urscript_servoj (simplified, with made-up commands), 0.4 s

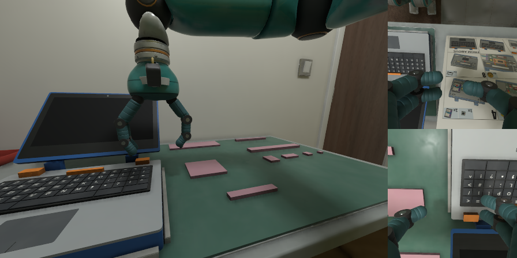R joints 117 45 -79 104 98 -87 -9, 449 -18 91, 1 -1 -100, -7 100 -1, 74, tips 0 -44 142, 12 47 145, -12 47 145. L joints 108 104 -52 119 118 -107 -42, 371 342 250, 0 1 -100, 1 100 1, 24, tips 0 22 129, 12 -20 131, -12 -20 130. Torso joints 403. Base. Camera 188 -24 167, 95 -25 -18, -25 -97 0
right: servoj([2.0495, 0.7772, -1.3712, 1.8159, 1.7132, -1.5184, -0.1593])
right: rq_move(106)
right: set_thumb([0.000, -0.044, 0.142])
right: set_index([0.012, 0.047, 0.145])
right: set_middle([-0.012, 0.047, 0.145])
left: servoj([1.8859, 1.8066, -0.9142, 2.0747, 2.0661, -1.8728, -0.7361])
left: rq_move(205)
left: set_thumb([0.000, 0.022, 0.129])
left: set_index([0.012, -0.020, 0.131])
left: set_middle([-0.012, -0.020, 0.130])
set_torso([0.403])
set_base([0.000, 0.000, 0.0000])

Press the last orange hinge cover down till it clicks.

right: servoj([2.1221, 0.8882, -1.3157, 2.0411, 1.8286, -1.5459, -0.0200])
right: rq_move(74)
right: set_thumb([0.000, -0.054, 0.146])
right: set_index([0.012, 0.053, 0.147])
right: set_middle([-0.012, 0.053, 0.147])
left: servoj([1.8884, 1.8061, -0.9125, 2.0733, 2.0668, -1.8759, -0.7352])
left: rq_move(206)
left: set_middle([-0.012, -0.020, 0.131])
set_torso([0.402])
set_base([0.000, 0.000, 0.0001])
